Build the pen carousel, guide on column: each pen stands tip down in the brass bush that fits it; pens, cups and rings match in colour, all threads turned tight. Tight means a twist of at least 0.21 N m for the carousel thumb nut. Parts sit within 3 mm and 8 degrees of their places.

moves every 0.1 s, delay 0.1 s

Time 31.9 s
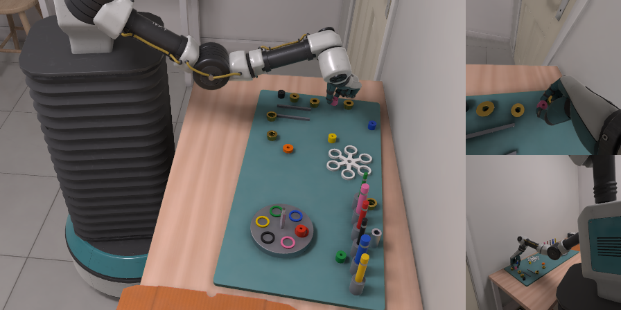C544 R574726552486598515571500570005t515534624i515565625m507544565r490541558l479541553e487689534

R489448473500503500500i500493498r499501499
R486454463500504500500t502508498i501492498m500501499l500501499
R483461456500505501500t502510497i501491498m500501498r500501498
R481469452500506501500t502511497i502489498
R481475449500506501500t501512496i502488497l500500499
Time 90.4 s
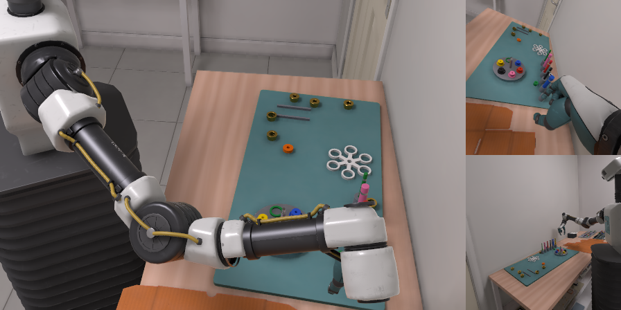C544 R549700380481598509547501588021t515521624i515572626m506543574r490540566l479539559e475664381

B495484507
B496489505
B497493503
hold
hold
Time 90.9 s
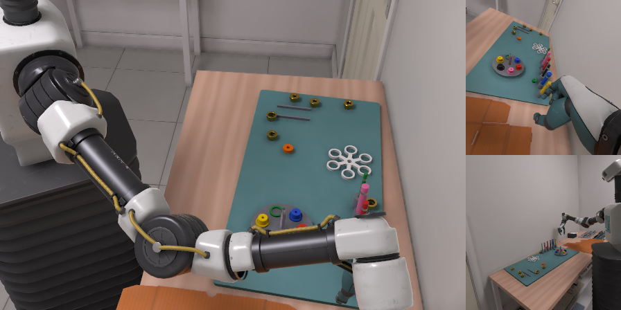C544 R551700378481598509545500589021t515521624i515572626m506543574r490540566l479539559e477665376

hold
hold
hold
R499500508498498496500t500498500i500502500
R500502517496496492500
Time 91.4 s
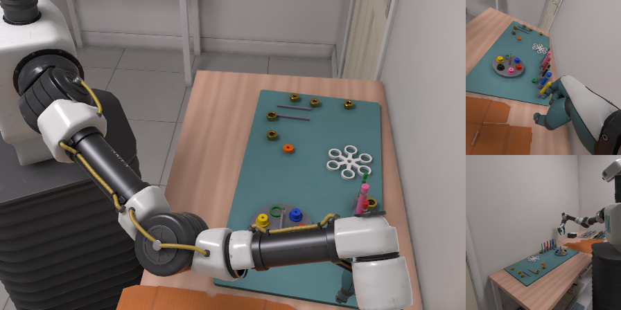C544 R551700380484598507544501590023t515521624i515573626m506543574r490540566l479539559e477665376

R501504527494494487500
R502506533494493484500
R502507537494492483500
R502508539494491482500
R503509538495491481500
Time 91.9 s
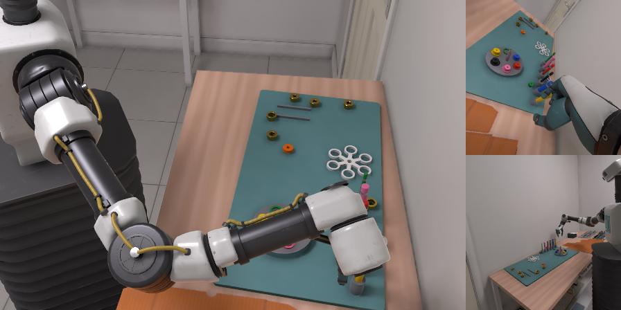C544 R554704393507600496534501594024t515520624i515574626m506543574r490540566l479539559e466663367

R503510538495491481500
R504512537496491481500
R504516538496491481500
R504524537497491481500
R504531536497492481500
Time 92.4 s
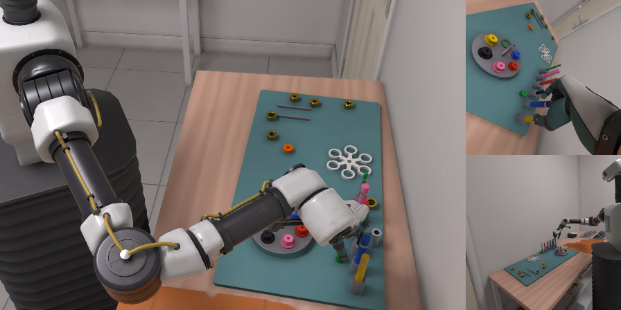C544 R558711411538592492519500598024t515520624i515574626m506543574r490540566l479539559e461667366

R503537528498494485500
R502537520499496490500
R500532511500497494500
R500523505
R499512501
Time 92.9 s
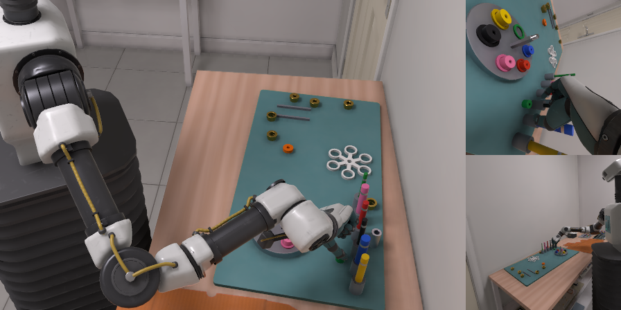C544 R560728419553585494512500599024t515520624i515574626m506543574r490540566l479539559e458686374

hold
hold
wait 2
R500498500
hold
hold
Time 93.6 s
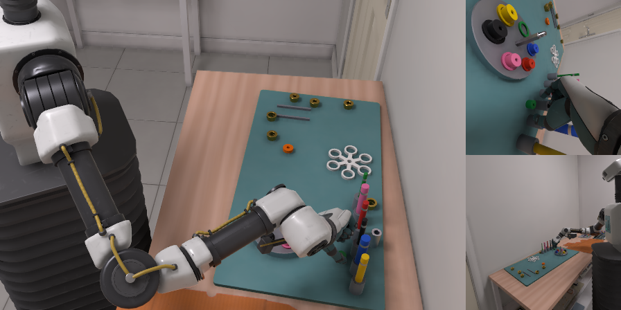C544 R560729419553585494512500599024t515520624i515574626m506543574r490540566l479539559e458687375

hold
R499506501t500505500i500494499
R499512501
R499515501t500505500i500495500
R500511501t500504500i500496500
R499507501t500503500i500496500
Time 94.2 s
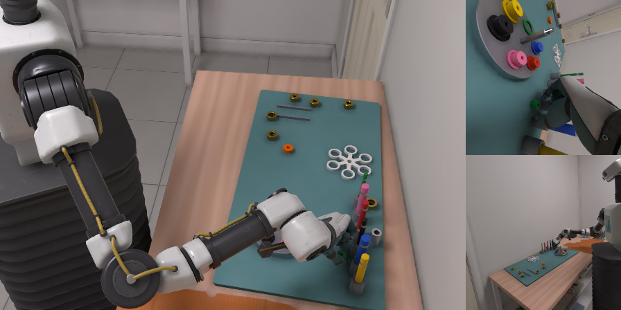C544 R560733419553585494512500599016t515525624i515569625m506543574r490540566l479539559e457690377

R499503500t500504500i500495500
R499500500t500504500i500496500
Rt499504500i500496500
Rt499504500i500495500
Rt500502499i500498499
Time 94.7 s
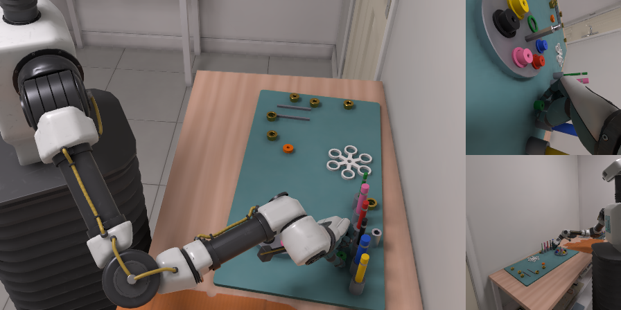C544 R560735419553585494512500599009t515529624i515563626m506543574r490540566l479539559e457691378

Rt501507498i501493498m500500499r500500499l500500499
Rt502512496i502488496m500500497r500500497l501500497
Rt502514496i502487496
Rt502514496i502487496m500500497r500500497l501501497
Rm500500497r500500497
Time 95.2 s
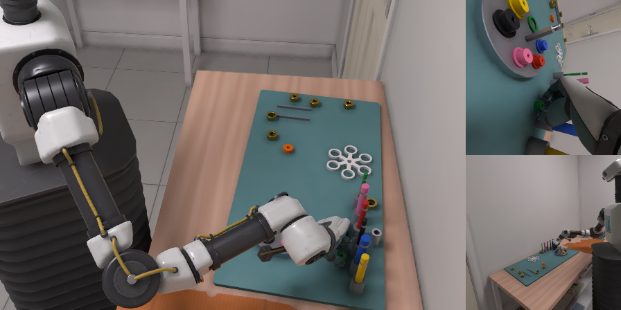C544 R560735419553585494512500599006t515531624i516561625m507544571r490540563l479539556e457691378

R499492502m500500497l500501498
R499481503m500500497r500501497l500500498
R501468510
R503460522m500500497r500501497l500501498
R504460537
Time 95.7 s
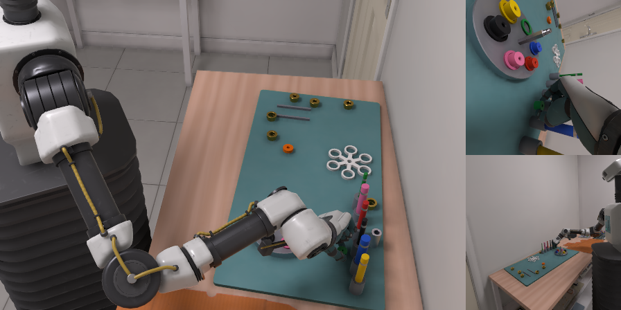C544 R560728421553585494512500599007t515531624i516561625m507544567r490541559l479540553e459689377

R505466548m500500497r500501498l500501498
R503475555
R499482558
R487488555m500501499r500501499l500501500
R471493545
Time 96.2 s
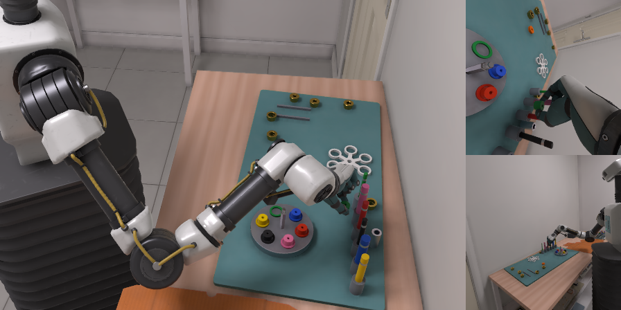C544 R561715448552585494512500599007t515531624i516561625m507544563r490542556l478541551e467704403

R456498529
R446503510
R442508496499501500500
R443512487
R450517487500500500500
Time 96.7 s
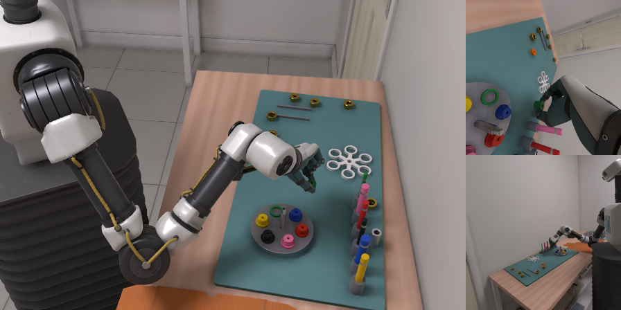C544 R537717453553584492514501599007t515531624i516561625m507545563r490543556l478542551e450709396

R459522489
R473523493
R486521496
R495515500
R499508501
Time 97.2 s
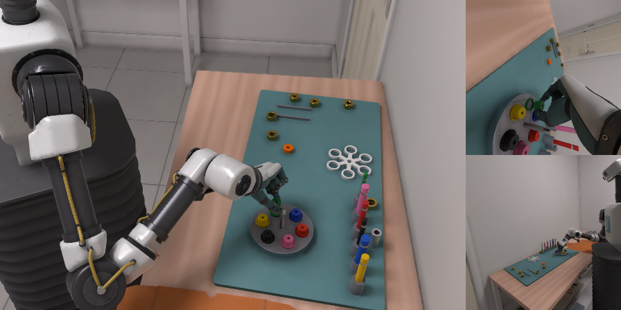C544 R525727449553585493513500599007t515531624i516561625m507545563r490543556l478542551e436706385

hold
hold
hold
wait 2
R500499502
hold
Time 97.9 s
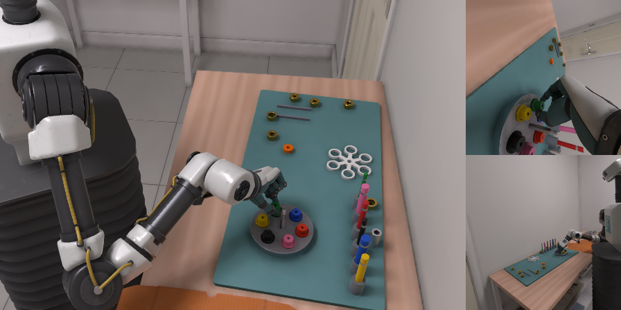C544 R525728449553585493513500599007t515531624i516561625m507545563r490543556l478542551e436707385

hold
R500499501
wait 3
R499499502
R499500502
R501501502
R502502502
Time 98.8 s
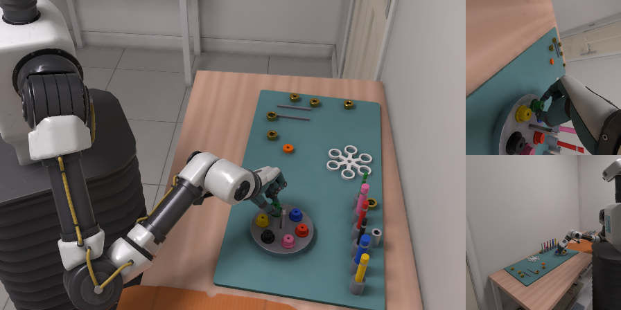C544 R525729450553585493513500599007t515531624i516561625m507545563r490543556l478542551e436707387

R502502502t503514496i502488496
R501502502
R500503501
R499503501
hold
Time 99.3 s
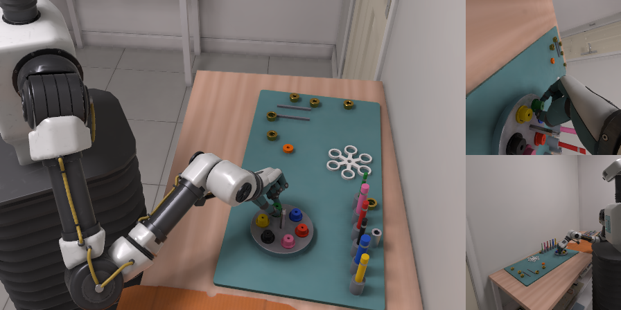C544 R526730450553585493513500599007t515531624i516561625m507545563r490543556l478542551e436709388

R500498501
R499498501
hold
hold
hold
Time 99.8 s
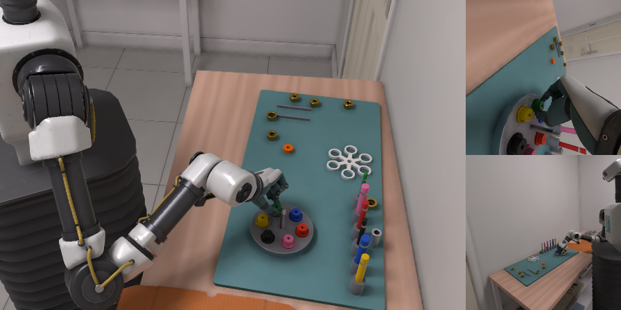C544 R526730450553585493513500599007t516531624i516561625m507545563r490543556l478542551e436708388

hold
hold
R500500502
R500501502
hold
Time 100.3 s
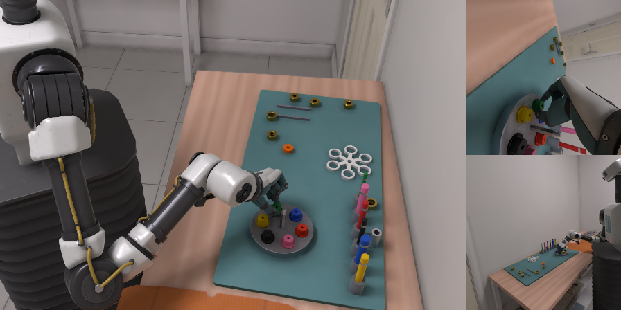C544 R526730450553585493513500599007t516530624i516561625m507545563r490543556l478542551e436709389

R499499501
R499499501
hold
hold
Rt501507498i501494498
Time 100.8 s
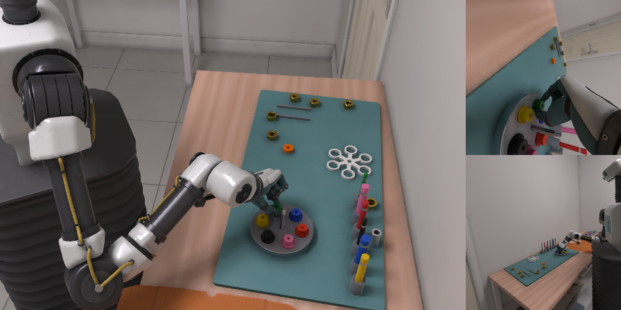C544 R526730450553585493513500599007t516530624i516561625m507545563r490543556l478542551e435709389

R499498501t500501500i500500501
R499497501t500498500i500502500
R500495501t500496500i500504500
R500487501t500490500i500511499m500500502r500499502l500499501
R500476501i500511500m500497504r500497503l501498505
R500460501m500498508r500498506l500499503
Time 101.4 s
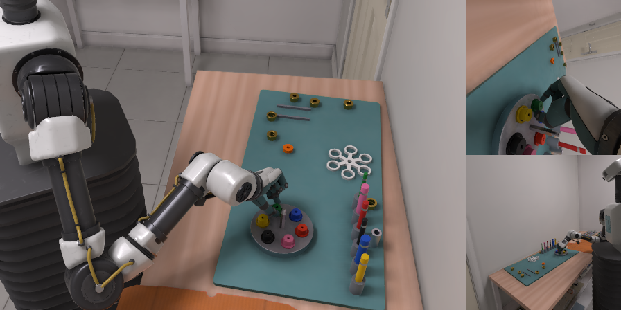C544 R526726450553585493513500599021t516521624i516572625m507544565r490541558l478541553e438706386

R501449501500500501500t499498500m499499507r500499504l501498503
R502443501i499500500m499501506l501498503
R504442500500500502500r500500502
R510443499500501504500m500501502r500500502
R517445496501502506500r500500502l500500502
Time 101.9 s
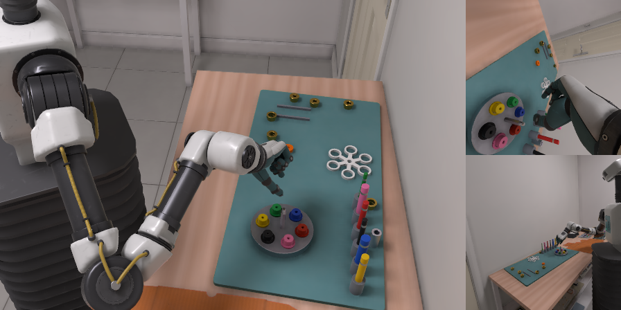C544 R528700449550586493513501599024t515519624i515574625m506543573r490540563l479538557e455678368

R527463493502503509500r500500502
R535480490502504511500r500500502
R539495491502504513500l500501501
R545498488502505515500
R548498485503507517500
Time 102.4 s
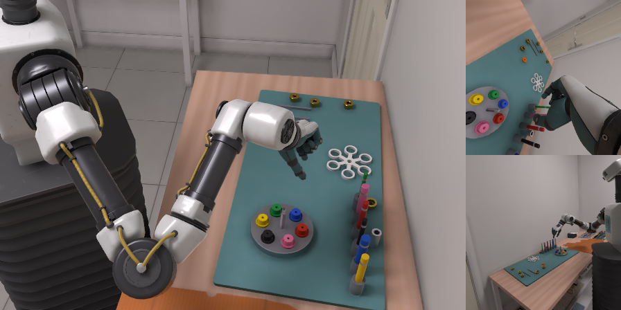C544 R542691444535593493519500598024t515519624i515574625m506544574r490540566l479539559e470685383

R550498484504509517500
R549498483504511517500
R547498484504512516500
R544498484504513514500
R540498485504515512500
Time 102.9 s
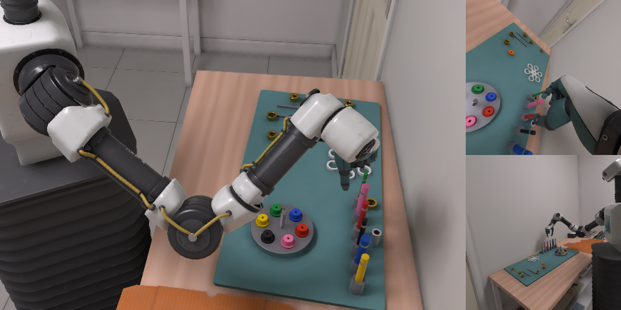C544 R566691436504600499536499593024t515519624i515574625m506544574r490540566l479539560e489682407

R536502486504516511500
R530515488504517509500
R524531489503516507500
R516547492502512504500
R510553494501508502500
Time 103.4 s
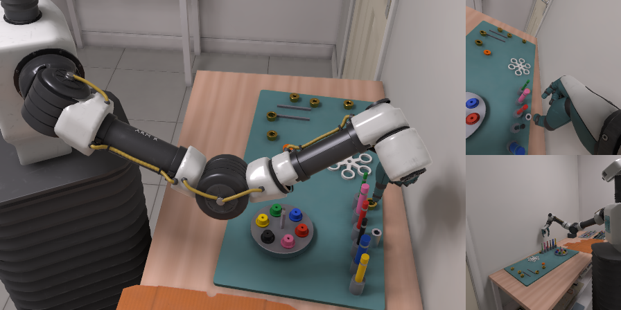C544 R579699431489599507556500583024t515519624i515574625m506544574r490540566l479539560e497673416

R504553496
R501544497499503500500
R499533498
R498522500
R498511500500500499500
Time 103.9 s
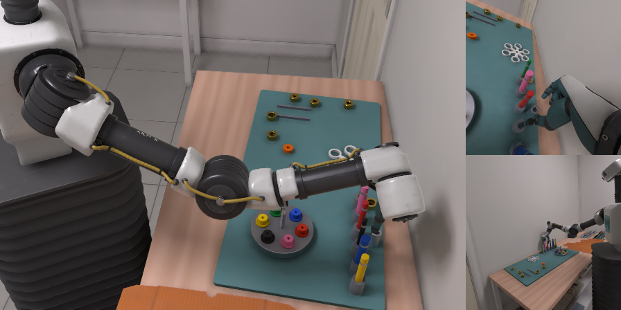C544 R581720430488599508560501580024t515519624i515574625m506544574r490540566l479539560e496677417

hold
hold
hold
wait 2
R497497500
hold
